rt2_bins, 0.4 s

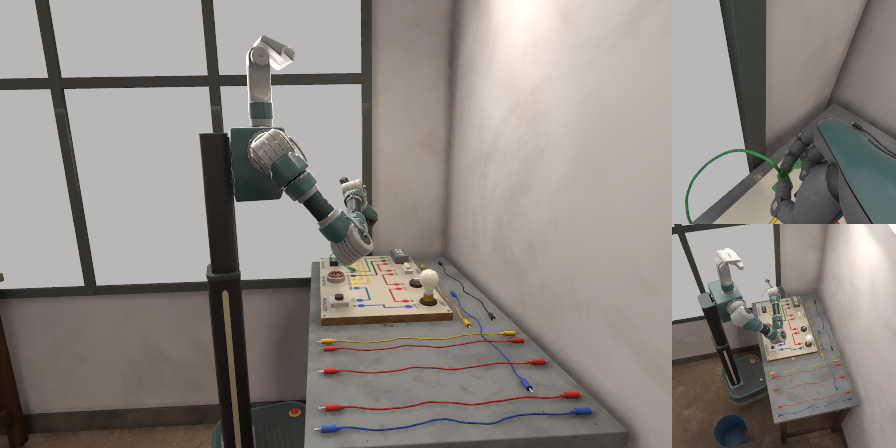R 439 184 970, -15 47 -87, 97 23 -4, 1, tips 16 35 106, 19 57 110, 6 45 63, -10 43 55, -22 42 51. Base. Camera -75 -1246 1323, 27 94 -22, 96 -28 -2

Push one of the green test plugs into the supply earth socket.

0 152 123 112 150 119 43 255 128 128 128 128 128 128 128 128 128 128 128 128 128 128 128 128 128 128
